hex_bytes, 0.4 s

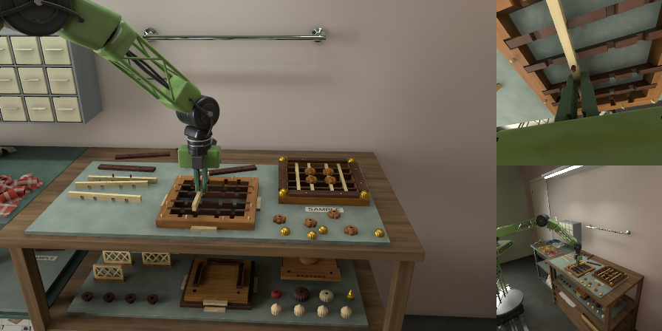R -138 577 1047, -1 100 -6, 100 0 -7, 8. Base. Camera 625, 0 42 91, 100 1 0

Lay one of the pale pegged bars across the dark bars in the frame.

8387F98A28058417EDFFF800800800
